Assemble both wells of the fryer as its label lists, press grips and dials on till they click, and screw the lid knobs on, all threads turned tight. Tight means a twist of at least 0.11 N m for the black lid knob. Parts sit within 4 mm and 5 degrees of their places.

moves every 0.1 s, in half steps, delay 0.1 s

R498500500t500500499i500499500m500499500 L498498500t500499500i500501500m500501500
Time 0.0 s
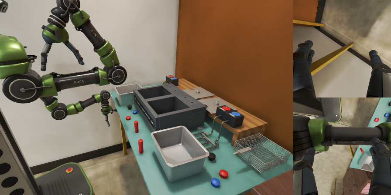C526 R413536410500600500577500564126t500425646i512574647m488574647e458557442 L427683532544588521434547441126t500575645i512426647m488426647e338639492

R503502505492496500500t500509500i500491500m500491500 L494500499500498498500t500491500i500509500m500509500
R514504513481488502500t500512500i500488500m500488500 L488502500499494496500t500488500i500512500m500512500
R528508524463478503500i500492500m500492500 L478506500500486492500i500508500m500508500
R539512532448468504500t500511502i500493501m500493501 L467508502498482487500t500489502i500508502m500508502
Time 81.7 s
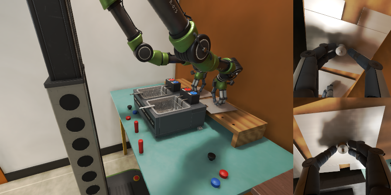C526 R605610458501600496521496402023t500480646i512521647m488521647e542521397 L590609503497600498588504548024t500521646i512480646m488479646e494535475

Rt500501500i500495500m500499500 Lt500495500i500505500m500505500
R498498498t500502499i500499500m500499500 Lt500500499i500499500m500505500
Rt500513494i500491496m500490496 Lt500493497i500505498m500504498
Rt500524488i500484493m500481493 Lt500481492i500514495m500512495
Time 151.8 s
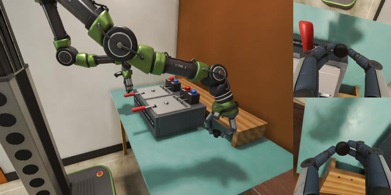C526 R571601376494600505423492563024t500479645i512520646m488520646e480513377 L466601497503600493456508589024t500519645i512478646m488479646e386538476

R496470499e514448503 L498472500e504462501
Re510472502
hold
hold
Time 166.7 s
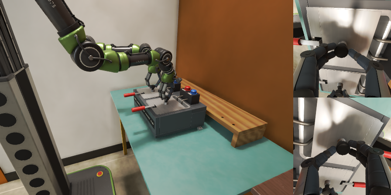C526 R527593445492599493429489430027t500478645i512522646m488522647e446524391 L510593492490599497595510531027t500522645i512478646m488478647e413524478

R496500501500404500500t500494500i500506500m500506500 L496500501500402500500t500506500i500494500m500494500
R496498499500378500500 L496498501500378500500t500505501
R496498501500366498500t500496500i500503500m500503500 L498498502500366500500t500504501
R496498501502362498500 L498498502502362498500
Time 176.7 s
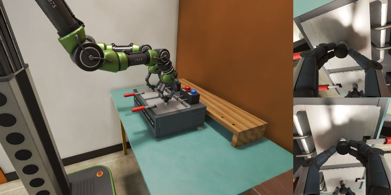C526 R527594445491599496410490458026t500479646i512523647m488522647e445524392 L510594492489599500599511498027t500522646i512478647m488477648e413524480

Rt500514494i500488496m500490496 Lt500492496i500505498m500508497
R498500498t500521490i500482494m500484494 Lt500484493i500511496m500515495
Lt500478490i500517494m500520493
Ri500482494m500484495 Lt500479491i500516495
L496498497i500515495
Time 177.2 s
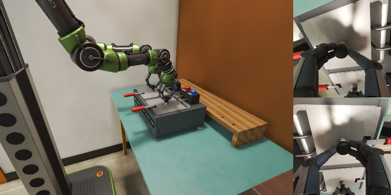C526 R527594445491599496410490457023t500481645i512522646m488521646e445524391 L510594492489599500599511499024t500520645i512479646m488478647e413524480

R496498497
hold
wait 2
R498498498500522500500 L496498499500524500500
R498498498500550500500 L496498497500550500500
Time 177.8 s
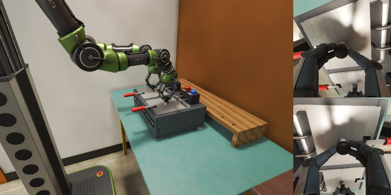C526 R527594445491599496410490457023t500481645i512522646m488521646e445525391 L510594492489599500599511499023t500520645i512480646m488478647e413524480

R498498498500586500500 L496498497500586500500
R500498498500612500500 L496498497500612500500
R500498498500630500500 L496498497498630500500
R501498496500638498500 L496498497498638500500
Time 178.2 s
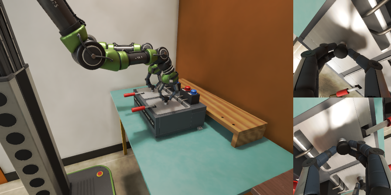C526 R527594444489599501401489507023t500481645i512522646m488521646e446524394 L510594491490599506585512449023t500520645i512480646m488478647e415523481

R499498496500640498500 L497498495498640500500
R497498495498640498500 L496498497498640500500
R497498495498638500500 L496498497498638500500
R494498497500638500500 L496498499498638500500
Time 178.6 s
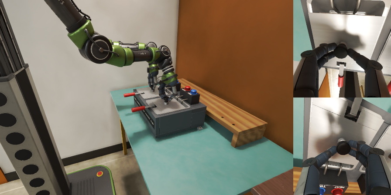C526 R527594444493599508431489571023t500481645i512522646m488521646e452520399 L509594491496599511530512405023t500520645i512480646m488478647e423519484

R494498497500638502500 L494498499500638500500
R492498498500640502500 L494498501500638500500
R492498500500640502500 L494498501500638502500
R492498500500640502500 L493498503500640502500
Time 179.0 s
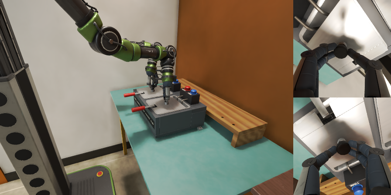C526 R527594444503599511515489598023t500481645i512522646m488521646e460513405 L509594491507599509443511419023t500520645i512480646m488478647e432513485

R492498500500638502500 L495498503502640502500
R491498502500638502500 L495498503502640500500
R493498503500638502500 L495498503502638500500
R493498503500638500500 L496498501500638500500
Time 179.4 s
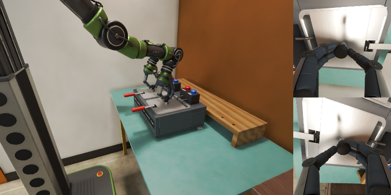C526 R526594444509599506577489563023t500481645i512522646m488521646e466509406 L509594492511599502403511478023t500520645i512480646m488478647e438509483

R495498503502640500500 L498498502502638500500
R495498503502640500500 L499498504502640500500
R497498504502640500500 L499498504502640500500
R499498504502638500500 L500498502502640500500
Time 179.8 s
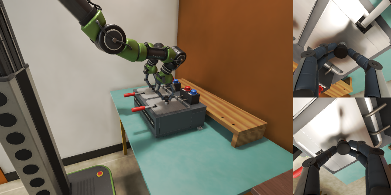C526 R526594445511599498598489486023t500481645i512522646m488521646e465512401 L509594492509599493418511556023t500520645i512480646m488478647e435511479

R500498502502638500500 L500498502502638498500
R502498502502638500500 L500498502500638498500
R500498502500638500500 L502498500500640498500
R502498502500638500500 L502498500500640498500
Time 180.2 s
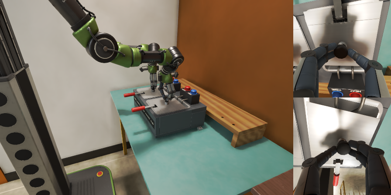C526 R526594446505599490548489413023t500481645i512522646m488521646e458518395 L509594492500599488496512599023t500520645i512480646m488478647e426518477

R502500500500638500500 L502498498500640498500
R502500498502638498500t500518493m500483494 L502498498500638498500
R502500498500636498500 L501498496500636498500
R503498496500630498500t500515494i500485495m500487495 L500498498500628498500t500484494i500513495m500515495
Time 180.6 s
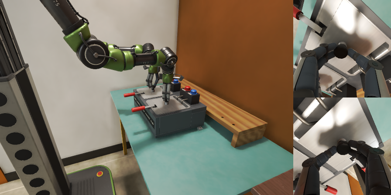C526 R527594446497599489478489403023t500481645i512522646m488521646e451522392 L509594492492599491563512577023t500520645i512480646m488478647e417522477

R502498498500588498500t500506498i500494498m500495498 L500498498499588496500t500494498i500505498m500506498
R500498500500540498500t500499500i500501500m500501500 L500498500499540496500t500501500i500499500m500499500
R498498500500492498500t500498500i500502500m500502500 L500498500500492498500t500502500i500498500m500498500
R498500500500462500500t500497500i500503500m500503500 L500498500500462500500t500503500i500497500m500497500
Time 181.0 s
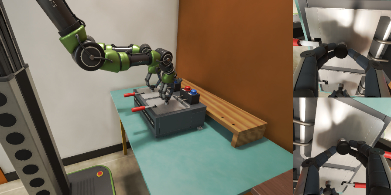C526 R527594445492599493428489431025t500480645i512523647m488522646e447524391 L510594492490599497595511530026t500521645i512479646m488477647e413524479

R496500499500426500500t500497500i500504500m500504500 L498498500500426500500t500504500i500496500m500496500
R494498499500394500500t500493500i500505500m500506500 L496498501500396500500t500507500i500494500m500495500
R494498499500372500500i500503500m500504500 L496498501500374500500i500495500m500497499
R494496501502362500500 L496498501502366500500i500497500
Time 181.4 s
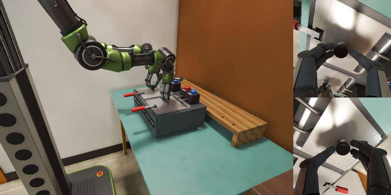C526 R527594445495599490458489410034t500475645i512527647m488526646e449523391 L509594492491599493578511562035t500525645i512474646m488473647e415523478

R496496501502360500500 L498496502502362498500
R496496499502360500500 L496496501502362498500
R494496499500360500500 L496496499502362500500
R494496497500362500500 L496496499502364500500m500500501
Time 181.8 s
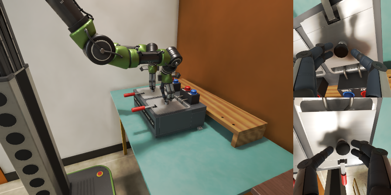C526 R526594445504599490538489408040t500471645i512529647m488528646e456519394 L509594492499599489509511599040t500529645i512471646m488471646e423520477

R494498497500362502500 L494498499500364500500t500500501
R494498497500362502500 L494498499500364500500
R494496497500360502500 L494498497500364502500
R494496497500360502500 L496496497500364502500
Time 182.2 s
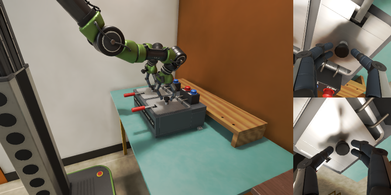C526 R526594445511599496593489466040t500471645i512529647m488528646e464513399 L509594492508599492434511574041t500529646i512471646m488471647e432514478

R496496497500362500500 L494496497500362502500
R498498498500362500500 L494496497500362502500
R499498496498362500500 L496496497500362502500
R498496498498360500500 L496496497500364500500
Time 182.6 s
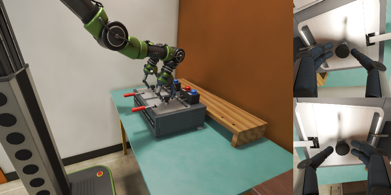C526 R526594444510599505588488546040t500471645i512529647m488528646e467509404 L509594491511599500401511502041t500529646i512471646m488471647e438508481

R498496498498360500500 L498498498500364500500
R498498498498360500500 L496498497500364500500
R499498496498362500500 L498498498498362500500
R500498498498362500500t500502500i500496500m500497500 L499498496498362500500t500496500i500503501m500504500
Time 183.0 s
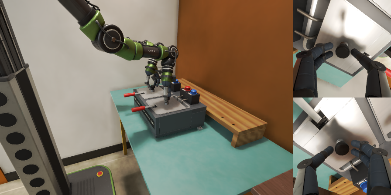C526 R527594444503599511525489596040t500471645i512529647m488528646e462512406 L509594491507599508430511429041t500529646i512471646m488471647e436510485

R500498498500362500500t500504500i500495500m500496500 L501498496498364500500t500494500i500504501m500506500
R500498498500366498500i500495500m500496500 L500498498498368500500t500494500i500505500
R500498498498402498500t500504500i500495500m500496500 L498498498498404500500t500494500i500506500m500506500
R498498498498446498500t500504500i500495500m500496500 Lt500499500i500506500m500506500
